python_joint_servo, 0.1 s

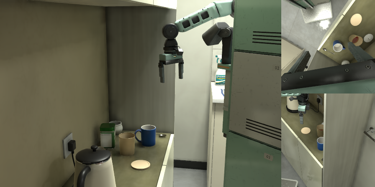R joints -37 11 19 105 -3 68 53, 467 214 375, -4 -3 -100, -6 100 -3, 110. Torso joints 766. Camera -682 1170 672, 80 -54 -24, -56 -83 -1
arm.servo_j([-0.637, 0.184, 0.333, 1.827, -0.047, 1.194, 0.925])
arm.gripper.move(0.110)
torso.move(0.766)

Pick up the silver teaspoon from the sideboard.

arm.servo_j([-0.597, 0.361, 0.330, 1.725, -0.076, 1.265, 0.722])
arm.gripper.move(0.070)
